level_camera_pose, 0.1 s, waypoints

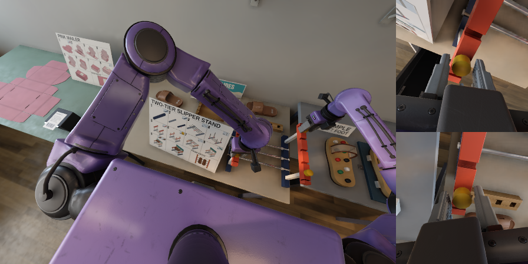R 520 559 300, 0 100 0, -100 0 -9, 36. L 174 560 177, 0 100 0, 100 0 -6, 36. Base. Head 17 63. Camera 750, 0 89 45, 100 0 0
R630640325500600500400500491036 L544640294500600500600500494036 B500500500 E500500

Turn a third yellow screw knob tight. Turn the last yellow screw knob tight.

R630640325500600500400500491017 L544640294500600500600500494017 E499500
